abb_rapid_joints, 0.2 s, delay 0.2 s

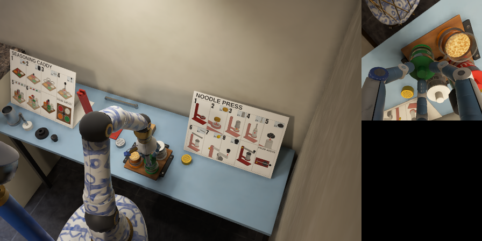R joints 2 20 -11 126 6 35 -29, 415 -71 867, 0 0 -100, 98 22 0, 31, tips 0 -23 146, 20 12 146, -20 12 146. Torso joints 497. Base. Camera -375 -389 2195, 60 12 -79, 14 -99 -5
MoveAbsJ [2.0,19.7,-10.5,125.7,6.1,34.9,-29.4], vmax, fine, tool0;
g_MoveTo 30.8;
Set_thumb [0.0,-23.5,146.1];
Set_index [20.1,11.6,146.2];
Set_middle [-20.2,12.1,146.2];
Set_torso [497.1];
Set_base [0.0,0.0,0.0];

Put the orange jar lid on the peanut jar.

MoveAbsJ [-3.5,12.0,-10.3,128.9,3.3,39.1,-21.6], vmax, fine, tool0;
g_MoveTo 30.9;
Set_thumb [0.0,-23.6,146.1];
Set_index [20.3,11.5,146.2];
Set_middle [-20.3,12.2,146.1];
Set_base [0.1,0.1,0.0];
